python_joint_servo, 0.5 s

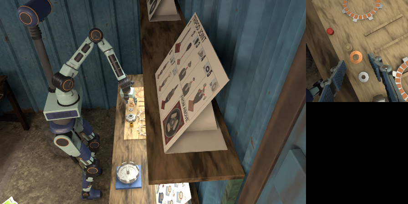R joints -42 51 -45 125 -87 -51 -143, 448 118 866, 13 35 -93, 94 -33 0, 58. Torso joints 421. Base. Camera 434 -1378 2135, 9 75 -65, 99 -14 -2
arm.servo_j([-0.727, 0.890, -0.779, 2.178, -1.527, -0.894, -2.498])
arm.gripper.move(0.058)
torso.move(0.421)
base.move(0.000, 0.000, 0.000)

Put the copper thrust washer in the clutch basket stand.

arm.servo_j([-0.703, 0.957, -0.753, 2.040, -1.679, -0.979, -2.655])
torso.move(0.419)
